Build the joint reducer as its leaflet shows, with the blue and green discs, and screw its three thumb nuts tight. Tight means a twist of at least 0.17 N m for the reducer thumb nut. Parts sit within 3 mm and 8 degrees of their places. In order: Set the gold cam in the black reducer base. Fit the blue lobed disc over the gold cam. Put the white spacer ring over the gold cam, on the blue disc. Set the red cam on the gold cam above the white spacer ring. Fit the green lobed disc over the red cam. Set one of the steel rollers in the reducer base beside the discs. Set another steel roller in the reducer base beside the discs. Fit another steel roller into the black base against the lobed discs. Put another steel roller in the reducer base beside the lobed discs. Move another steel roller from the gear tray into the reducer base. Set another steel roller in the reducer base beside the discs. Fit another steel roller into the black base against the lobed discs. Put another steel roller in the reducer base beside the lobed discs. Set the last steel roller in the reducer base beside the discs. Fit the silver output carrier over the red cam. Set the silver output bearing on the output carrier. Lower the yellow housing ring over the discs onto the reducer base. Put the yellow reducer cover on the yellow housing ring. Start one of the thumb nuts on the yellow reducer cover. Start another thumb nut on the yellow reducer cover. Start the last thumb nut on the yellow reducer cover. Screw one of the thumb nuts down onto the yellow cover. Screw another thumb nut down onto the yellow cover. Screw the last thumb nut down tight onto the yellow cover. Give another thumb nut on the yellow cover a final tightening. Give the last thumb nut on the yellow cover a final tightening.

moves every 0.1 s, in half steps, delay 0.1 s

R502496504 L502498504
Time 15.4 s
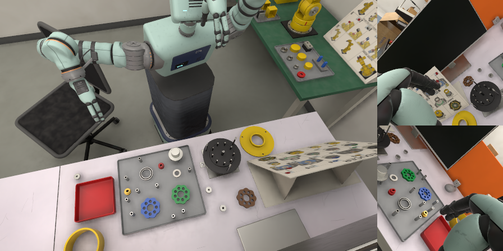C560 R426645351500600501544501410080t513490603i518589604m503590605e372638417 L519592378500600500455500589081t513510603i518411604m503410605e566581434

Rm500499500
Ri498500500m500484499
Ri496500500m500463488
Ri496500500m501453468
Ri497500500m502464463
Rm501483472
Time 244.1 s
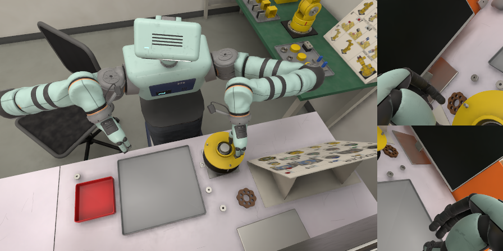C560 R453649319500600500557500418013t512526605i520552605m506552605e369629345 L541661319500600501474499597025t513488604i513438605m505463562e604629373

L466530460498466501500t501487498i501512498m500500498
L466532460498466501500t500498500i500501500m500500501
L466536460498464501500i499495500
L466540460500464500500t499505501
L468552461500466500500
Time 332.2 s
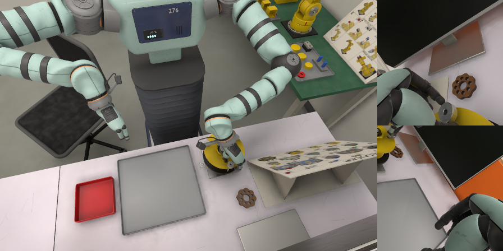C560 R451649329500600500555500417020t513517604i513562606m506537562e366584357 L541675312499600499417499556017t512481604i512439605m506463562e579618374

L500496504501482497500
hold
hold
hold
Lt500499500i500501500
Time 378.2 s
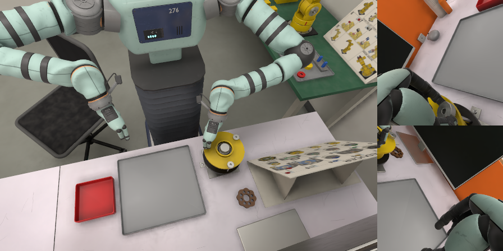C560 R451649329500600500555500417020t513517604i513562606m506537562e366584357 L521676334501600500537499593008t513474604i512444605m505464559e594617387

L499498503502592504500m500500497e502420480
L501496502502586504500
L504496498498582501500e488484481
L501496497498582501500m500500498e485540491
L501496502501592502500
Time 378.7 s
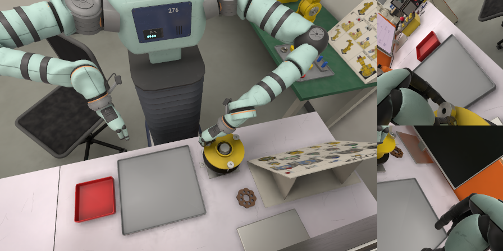C560 R451649330500600500555500417020t513517604i513562606m506537562e366584357 L522676333501600500594499534008t513475604i512444606m505464556e595602384

L501496502501602502500
L498496501500606500500m500499498
L499496503500608500500
L499496503500608500500
L499496503499608498500
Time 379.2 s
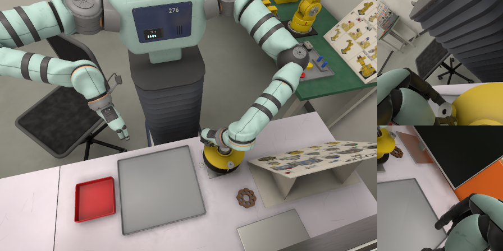C560 R451649329500600500555500417020t513517604i513562606m506537562e367584357 L522676333499600500582501442009t513475604i512444606m505463553e583612375

L499496503499608498500e415490449
L499496503499606498500
L501496502498606496500
L501496502498600496500
L501496502498564496500
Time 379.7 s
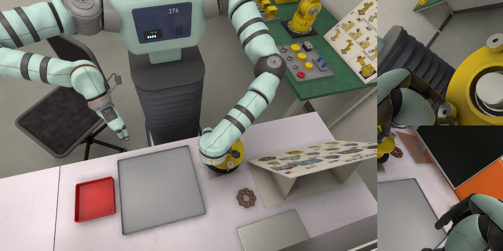C560 R451649329500600500555500417020t513517604i513562606m506537562e366584357 L522676333498600501496501400009t514476604i512445606m505463553e563610363

L501496502499524498500
hold
hold
Lt499489497i502510497
L502496504t500496499i501503499
L502496504497498499500t500501500i500499500
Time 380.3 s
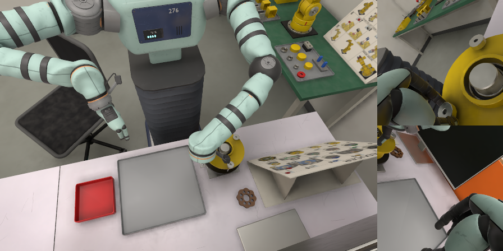C560 R451649329500600500555500417020t513517604i513562606m506537562e366584357 L522676333499600501477501403009t514476604i513445606m505463553e559610362

L502496504498496501500t500501500
L502496504500494500500t500502500i500499500
L501498502500484500500t500502500i500498500
L501498502500454500500t500504500i500496500
L503496503500422500500t500503500m500500501
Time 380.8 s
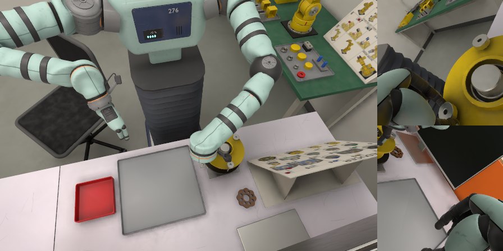C560 R451649329500600500555500417020t513517604i513562606m506537562e366584357 L521675333500600500484500401013t514478605i513443606m505463553e560610362

L503496503500408500500m500501505
L503498503500404500500t499501500m500502506e560504529
L502498504501404502500m500501506
L502498504501404502500i500501500m500500505
L502498504500404500500
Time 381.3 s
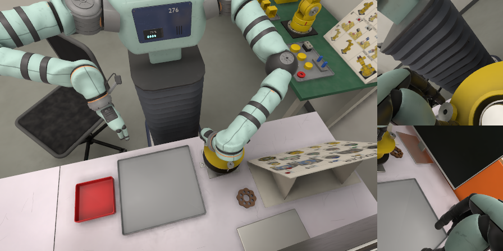C560 R451649329500600500555500417020t513517604i513562606m506537562e366584357 L521675333500600500562500422017t513481605i513439606m505464558e575611369

L502496504498404501500e569496551
L502496504499404503500m500499501
L501496502499412503500
L499496503499446503500
L500498504499480503500m500500501
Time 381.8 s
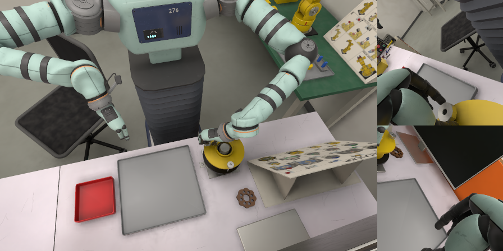C560 R451649329500600500555500417020t513517604i513562606m506537562e366584357 L522675333500600500600500499017t513481605i513440606m505463562e591610381

hold
hold
L501496502500502500500t500497500i500504500
L501496502t500495500i500507500
hold
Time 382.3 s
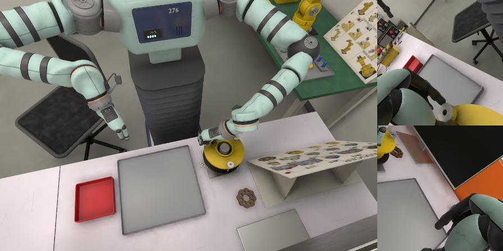C560 R451649329500600500555500417020t513517604i513562606m506537562e366584357 L521675333499600500600501508016t513481605i513441606m505463562e593609383

L501498502500502500500t500495500i501507500
L501498502500508500500t500498500i501505499
L501498502500518500500t500494498i501510497m500500499
L501498502499550498500t501488496i502514495m500500497e472508475
L501498502499584498500t500487496i502515495
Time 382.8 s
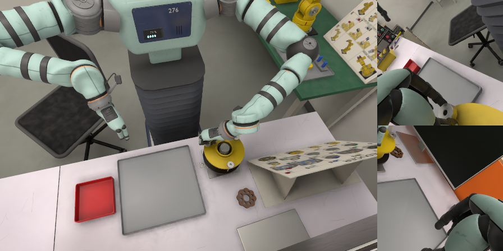C560 R451649329500600500555500417020t513517604i513562606m506537562e366584357 L521675333499600500600501500010t513477605i513445606m505463562e592610382

L501498502500600500500m500500497
L501498502500604500500m500500497
L501496502500604500500e420494445
L501496502500604500500m500500497
L501498502499604498500
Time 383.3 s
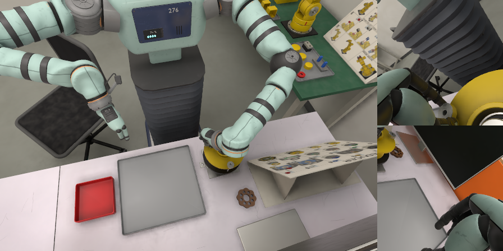C560 R451649329500600500555500417020t513517604i513562606m506537562e366584357 L522675333499600500562501422009t513476604i513446606m506463558e575612369

L501496502499598498500
L501496502499560498500m500500498
hold
L503496501499504498500
Lm500499498
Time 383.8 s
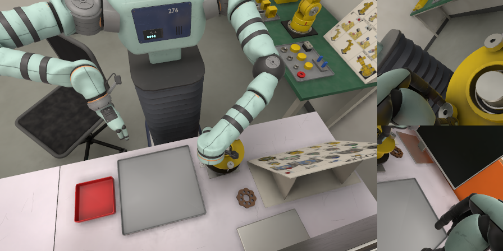C560 R451649329500600500555500417020t513517604i513562606m506537562e366584357 L522675333499600501501501400009t514476604i513446606m506463555e562611363

L501498502
Lt500491498i502511497
Lt500497499i501504499m500501501
L501496502497498499500t500501500i500499500m500501501
Lt500501500i500499500
L501498502500500500500t500502500i500499500
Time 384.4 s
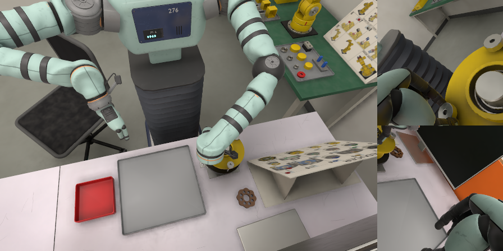C560 R451649329500600500555500417020t513517604i513562606m506537562e366584357 L522675333500600500500500400011t514477604i513444606m506463554e562611363

Lt500503500i500498500
Lt500506500i500494499m500500502
L502496504t499505500i500493499m500500505
L502492504i500496499
L502480504i500499500m500500505
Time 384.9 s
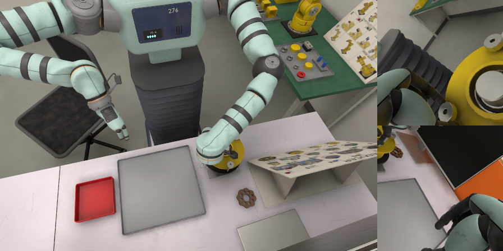C560 R451649329500600500555500417020t513517604i513562606m506537562e366584357 L521675333500600501500501400018t513482604i513439605m506463556e562611363

L503470501m499500504
L503468501
L502472504
Lm500500501
L501494502
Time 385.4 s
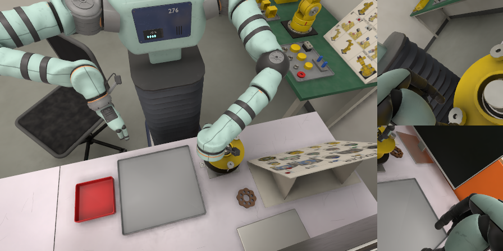C560 R451649329500600500555500417020t513517604i513562606m506537562e366584357 L522669333500600500500500400020t513484604i513438605m505463562e564606362

hold
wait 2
L502496504t500503501i500496501m500500504
Lt500511501i501487501m499496519
Lt500520500i501481500m498476537
Lt500523498i503481499m499456537
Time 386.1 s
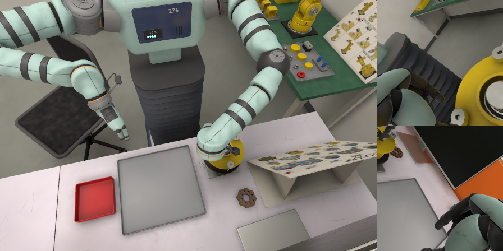C560 R451649329500600500555500417020t513517604i513562606m506537562e366584357 L522668333500600500500500400026t513487605i513433606m505464568e564606362

Li503486498m499455524
Lt500510498i504492498m500467507
Lm500483500
hold
Lm500497500
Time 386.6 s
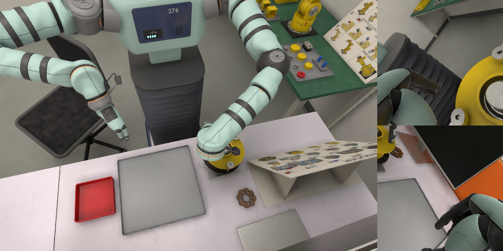C560 R451649329500600500555500417020t513517604i513562606m506537562e366584357 L522668333500600500500500400081t513510603i517414605m504413605e564606362

hold
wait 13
L502502504t500489502i500504500m500506500
L501508506500494500500t500483502i500510500m500511500
L501506506500458500500t500484501m500512500
L502500504500418500500t500489500i500506499m500512500e548504521
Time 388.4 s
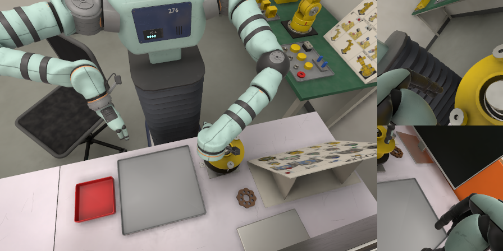C560 R451649329500600500555500417020t513517604i513562606m506537562e366584357 L521670334500600501507501400067t513499605i518422607m504418605e564607363

L502496504500400500500t500490500i500507499m500512500
L503496503498396501500t500494500i500510500m500512500
L503496503498396501500t500493500i500511500m500511500
L501496502499396503500i500504500m500505500e572498552
L501496502499396503500i500504500m500503500
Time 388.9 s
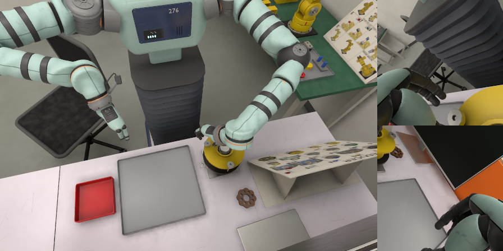C560 R451649329500600500555500417020t513517604i513562606m506537562e366584357 L522670334501600500585499447039t513487605i518435606m504435605e581608372

L501496502501396502500t500500499
L501498502501396502500t500496499i500506499m500503499
L503498501498398501500t500499500i500502500m500501500
L502496504498406501500t500493499i500504499m500502499
L496494506499416503500t500500501i500498500m500499500e514500518
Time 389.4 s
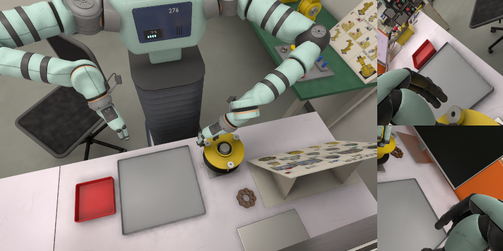C560 R451649330500600500555500417020t513517604i513562606m506537562e366584357 L522670333502600501592498540032t513484604i518439605m504438605e595601384

L495496504499414503500t500501500e513558525
L499498503498404501500
L502496499497398499500
L499494498496396500500
L498496501497396499500
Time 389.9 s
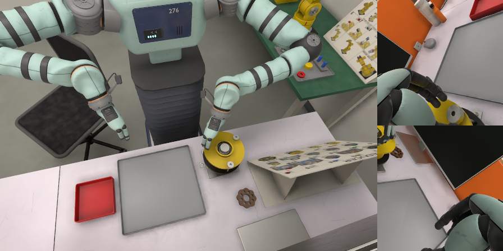C560 R451649330500600500555500417020t513517604i513562606m506537562e366584357 L522670334500600501527499596034t513484604i518438605m504437605e596610387

L499496503499396498500
L498502501498422496500
L498512501498464496500
L501520502
L502522504499498498500
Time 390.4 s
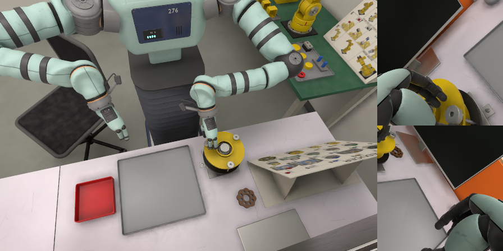C560 R451649329500600500555500417020t513517604i513562606m506537562e366584357 L521672333499600500463500593034t513484604i518437605m504437605e584620378

L502516504
L502506504
hold
hold
hold
L499498503
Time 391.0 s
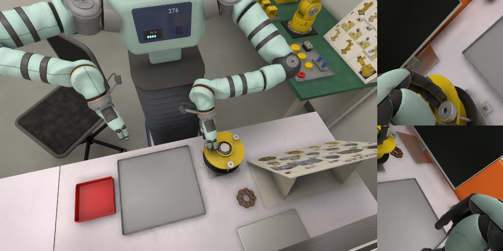C560 R451649329500600500555500417020t513517604i513562606m506537562e366584357 L521675334500600500462500593034t513484604i518437605m504437605e583622379

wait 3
L501496502t500495500i500504500m500504500
L501496502500502500500
Li500504500m500504500
L501498502500502500500t500497500i500504500m500504500
Lt500497500i500504500m500504500
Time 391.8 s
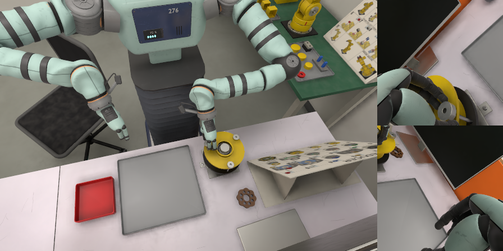C560 R451649329500600500555500417020t513517604i513562606m506537562e366584357 L521675334500600500463500593025t513479604i518441605m504441605e583622378

L501496502500502500500t500497500i500504500m500504500
Lt500497500i500499500m500504500
L500498504500502500500t500497500i500499500m500499500
L500498504500506500500t500497499i500504499m500501499
L502498504500514500500t501489496i500511497m500504498
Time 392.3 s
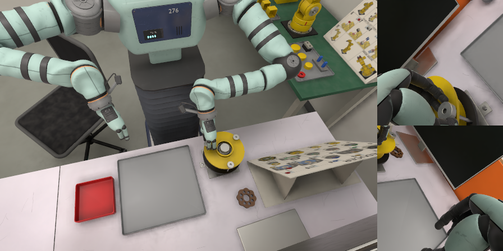C560 R451649329500600500555500417020t513517604i513562606m506537562e366584357 L521675334500600500465500594021t513476604i518442605m504444605e584622379

L501498502500546500500t501485495i499513496m500507497
L501498502500578500500m500506498
L502496504499592503500t501484495i499513496m500506498e552456535
L502496504499588503500t501482494i500514496m501507498
L501496502498556501500t502480492i500515495
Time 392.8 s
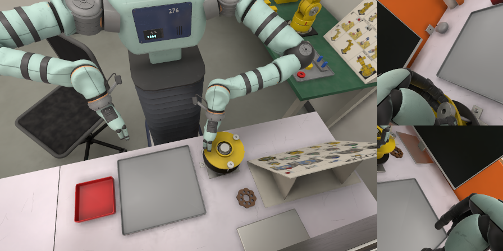C560 R451649329500600500555500417020t513517604i513562606m506537562e366584357 L521676334501600500523500597017t513475604i517445605m503445604e593616384

hold
Lt501483494i499512496m500506498
L499496503501500502500t500487496i499510497m500505498
hold
hold
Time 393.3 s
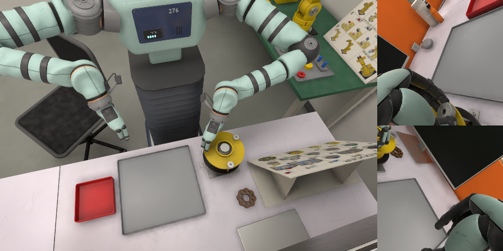C560 R451649329500600500555500417020t513517604i513562606m506537562e366584357 L521676334500600500539500592017t513475604i518445605m503445605e596612386

hold
hold
L499496503
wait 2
L498496505502544499500
L498498505502584499500
L499496503498562501500t501485495i500511497m500507498
L500494500t501482494i500512496
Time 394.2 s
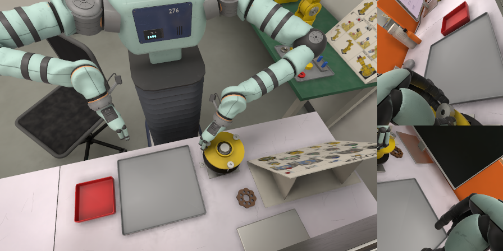C560 R451649329500600500555500417020t513517604i513562606m506537562e366584357 L521676334500600501569499572017t513475604i517446605m503445605e596606386

L499494503500504500500t501479492i500513495m501507497
hold
Lt501478492i499514495m501509497
L499496503500504500500e495488493
L500496504500528500500e488460481
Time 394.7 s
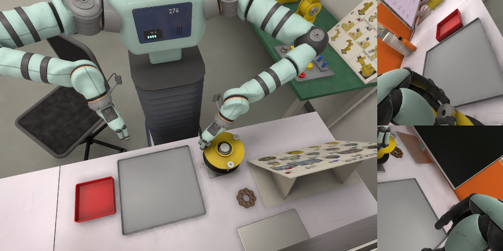C560 R451649329500600500555500417020t513517604i513562606m506537562e366584357 L521676334500600500573500569016t513475604i518447605m503446605e596604385

L500496504500554500500
L500496500500562500500t500481493i499512496m501508497e486488482
L498496501498544501500t500486495i499509497m501507497
L497496503499520503500t498482494i499511497
Lt498479492i499512496m500507497
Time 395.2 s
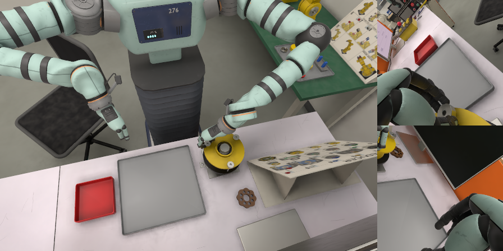C560 R451649329500600500555500417020t513517604i513562606m506537562e366584357 L521675334500600500593500535016t515476604i518447605m504447605e594599382

Lt499477491i499513495
L499496503499504498500
L499496503501536497500m501507497
L499496503499576498500t498477491
L497496503499568503500
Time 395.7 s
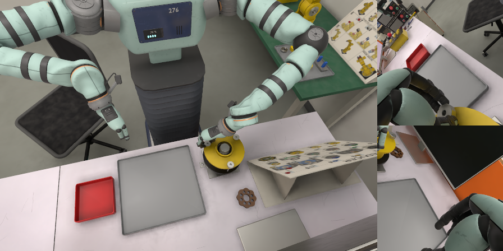C560 R451649330500600500555500417020t513517604i513562606m506537562e366584357 L521676334501600500599499516016t515475604i517447605m503447605e593601381

hold
L496494502500508500500
hold
L497496503t496477491
L497496503500502500500
